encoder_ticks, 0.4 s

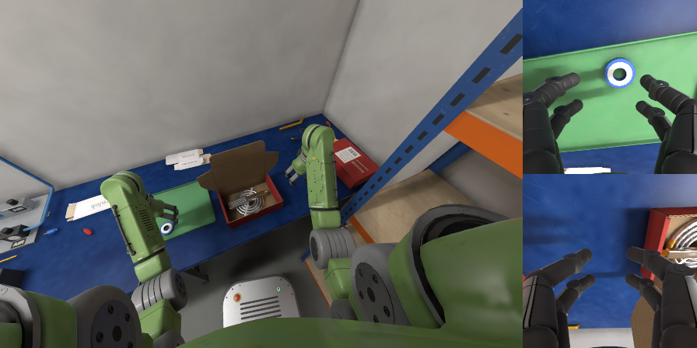R joints 7 -19 73 65 125 146 11, 500 -238 147, 13 3 -99, -24 97 0, 40, tips 18 -28 147, 18 28 147, -18 27 147, -18 -28 147. L joints 21 -20 59 76 114 154 6, 424 330 87, 0 0 -100, -5 100 0, 69, tips 18 43 146, 18 -43 147, -18 -43 146, -18 43 146. Torso joints 700. Base. Head -10 54. Camera 105 -12 758, 58 -10 -81, -17 -99 0
2130,1835,2878,2788,3465,3709,2179,40,18,-28,147,18,28,147,-18,27,147,-18,-28,147,2288,1818,2724,2914,3347,3806,2119,69,18,43,146,18,-43,147,-18,-43,146,-18,43,146,700,0,0,2048,1940,2660

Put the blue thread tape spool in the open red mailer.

2130,1835,2879,2789,3465,3710,2178,40,18,-28,147,18,28,147,-18,28,147,-18,-28,147,2313,1853,2636,2943,3399,3744,2163,70,18,43,146,18,-43,147,-18,-43,146,-18,43,146,700,0,0,2048,1940,2661
